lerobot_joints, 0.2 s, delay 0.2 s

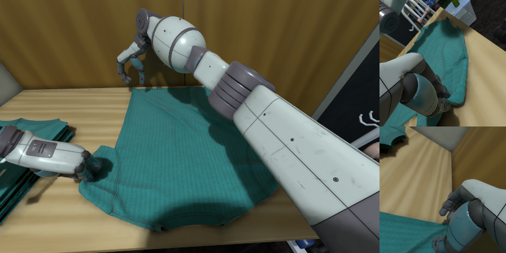R joints 118 -5 -59 38 81 -72 -39, 945 221 83, 1 -1 -100, 25 97 -1, 50, tips 21 23 154, 30 93 155, 6 93 155. L joints 101 90 -69 137 107 -52 -52, 489 270 37, 21 -1 -98, -3 100 -2, 0, tips 22 -45 154, 30 -63 155, 6 -60 154. Torso joints 278. Base. Head -3 44. Camera 260 -4 431, 72 -4 -70, -5 -100 0
{"right_j1.pos": 117.7, "right_j2.pos": -5.2, "right_j3.pos": -58.9, "right_j4.pos": 38.4, "right_j5.pos": 81.1, "right_j6.pos": -72.4, "right_j7.pos": -39.1, "right_grip.pos": 42, "right_thumb_x.pos": 21.0, "right_thumb_y.pos": 22.8, "right_thumb_z.pos": 153.5, "right_index_x.pos": 30.0, "right_index_y.pos": 93.2, "right_index_z.pos": 154.7, "right_middle_x.pos": 5.6, "right_middle_y.pos": 92.9, "right_middle_z.pos": 154.9, "left_j1.pos": 101.1, "left_j2.pos": 89.9, "left_j3.pos": -69.4, "left_j4.pos": 137.4, "left_j5.pos": 106.9, "left_j6.pos": -51.9, "left_j7.pos": -52.2, "left_grip.pos": 0, "left_thumb_x.pos": 21.6, "left_thumb_y.pos": -45.2, "left_thumb_z.pos": 154.3, "left_index_x.pos": 30.2, "left_index_y.pos": -63.1, "left_index_z.pos": 155.1, "left_middle_x.pos": 6.3, "left_middle_y.pos": -59.8, "left_middle_z.pos": 153.8, "t1.pos": 278.2, "forward.pos": 0.0, "left.pos": 0.0, "turn_left.pos": 0.0, "pan.pos": -3.0, "tilt.pos": 44.1}

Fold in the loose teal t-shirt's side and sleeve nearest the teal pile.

{"right_j1.pos": 120.0, "right_j2.pos": -8.8, "right_j3.pos": -67.9, "right_j4.pos": 28.7, "right_j5.pos": 91.1, "right_j6.pos": -67.1, "right_j7.pos": -44.6, "right_grip.pos": 42, "right_thumb_x.pos": 21.2, "right_thumb_y.pos": 22.9, "right_thumb_z.pos": 153.4, "right_index_x.pos": 29.8, "right_index_y.pos": 92.8, "right_index_z.pos": 155.2, "right_middle_x.pos": 5.6, "right_middle_y.pos": 92.5, "right_middle_z.pos": 154.8, "left_j1.pos": 101.1, "left_j2.pos": 89.9, "left_j3.pos": -69.4, "left_j4.pos": 137.4, "left_j5.pos": 107.0, "left_j6.pos": -51.8, "left_j7.pos": -52.3, "left_grip.pos": 0, "left_thumb_x.pos": 23.5, "left_thumb_y.pos": -68.2, "left_thumb_z.pos": 146.3, "left_index_x.pos": 28.9, "left_index_y.pos": -48.0, "left_index_z.pos": 149.3, "left_middle_x.pos": 6.7, "left_middle_y.pos": -55.9, "left_middle_z.pos": 151.7, "t1.pos": 278.0, "forward.pos": -0.1, "left.pos": 0.0, "turn_left.pos": 0.0, "pan.pos": -3.0, "tilt.pos": 44.1}
